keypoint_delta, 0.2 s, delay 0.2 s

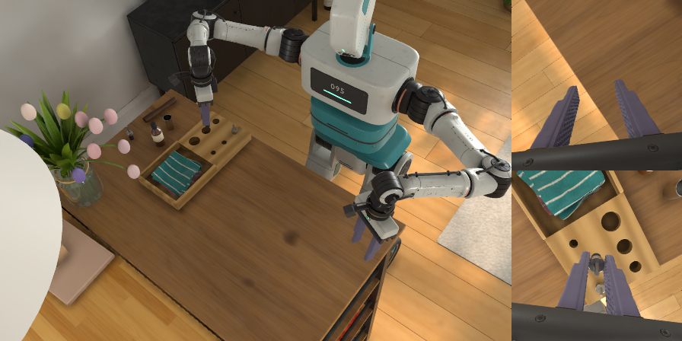R -278 1245 1159, -10 100 -2, -21 0 98, 20. L 176 1281 682, -16 99 -7, -43 0 90, 51. Base. Camera 2344, -7 80 60, 100 9 0

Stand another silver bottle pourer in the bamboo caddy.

R542553497497500520505500481 L500500500
